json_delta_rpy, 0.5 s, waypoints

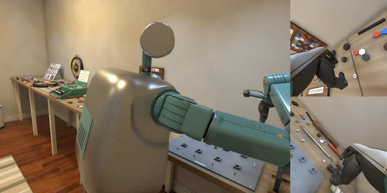R 582 -221 189, 4 2 -100, 88 48 4, 23, tips 17 21 106, 16 73 107, 6 44 74. L 454 412 102, -3 10 -99, -74 -67 -4, 23, tips 17 -21 106, 16 -73 108, 6 -44 74. Base. Camera -192 -599 446, 46 86 -22, 89 -46 5

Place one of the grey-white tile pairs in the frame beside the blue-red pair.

{"right": {"position": {"x": 0.0, "y": -0.3, "z": -0.2}, "rotation": {"roll": -0.1, "pitch": 0.0, "yaw": -0.5}, "grip": 0.23, "thumb": {"thumb_x": 0.9, "thumb_y": -0.8, "thumb_z": 0.9}, "index": {"index_x": -0.1, "index_y": 0.0, "index_z": -0.1}, "middle": {"middle_x": 0.0, "middle_y": 0.1, "middle_z": -1.2}}, "left": {"position": {"x": 108.8, "y": -137.6, "z": -0.4}, "rotation": {"roll": -1.5, "pitch": -1.4, "yaw": -36.4}, "grip": 0.23, "thumb": {"thumb_x": -0.1, "thumb_y": -0.1, "thumb_z": -0.1}, "index": {"index_x": 0.5, "index_y": 0.3, "index_z": 0.0}, "middle": {"middle_x": 0.0, "middle_y": 0.2, "middle_z": -1.5}}, "base": {"forward": -0.3, "left": 0.6, "turn_left": 0.0}}
